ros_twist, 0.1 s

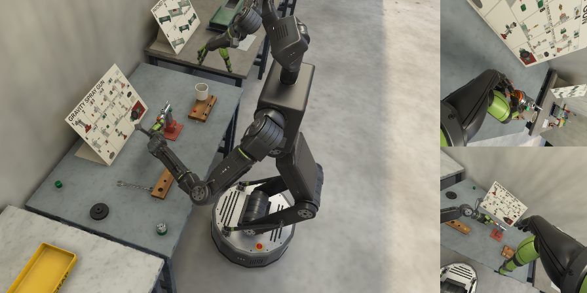R 293 36 1299, 0 0 -100, 100 0 0, 96, tips 15 -12 123, 21 106 124, 4 106 125, -13 107 122, -28 104 102. L 539 59 932, 3 -100 -2, -61 -4 79, 5, tips 20 -32 107, 18 -59 107, 6 -44 63, -10 -41 57, -22 -41 52. Base. Camera 1 1000 2042, 16 -62 -77, -95 -31 6

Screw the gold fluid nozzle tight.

right_twist: {linear: {x: 0.003, y: -0.003, z: -0.001}, angular: {x: 0.00, y: 0.00, z: 0.00}}
right_gripper: {position: 0.096}
right_thumb: {thumb_x: 0.000, thumb_y: 0.000, thumb_z: 0.000}
right_index: {index_x: 0.000, index_y: 0.000, index_z: 0.000}
right_middle: {middle_x: 0.000, middle_y: 0.000, middle_z: 0.000}
right_ring: {ring_x: 0.000, ring_y: 0.000, ring_z: 0.000}
right_little: {little_x: 0.000, little_y: 0.000, little_z: 0.000}
left_twist: {linear: {x: 0.007, y: 0.001, z: -0.004}, angular: {x: 0.04, y: -1.37, z: -0.08}}
left_gripper: {position: 0.000}
left_thumb: {thumb_x: 0.000, thumb_y: 0.000, thumb_z: 0.000}
left_index: {index_x: 0.000, index_y: 0.000, index_z: 0.000}
left_middle: {middle_x: 0.000, middle_y: 0.000, middle_z: 0.000}
left_ring: {ring_x: 0.000, ring_y: 0.000, ring_z: 0.000}
left_little: {little_x: 0.000, little_y: 0.000, little_z: 0.000}
cmd_vel: {linear: {x: 0.000, y: 0.000}, angular: {z: 0.00}}
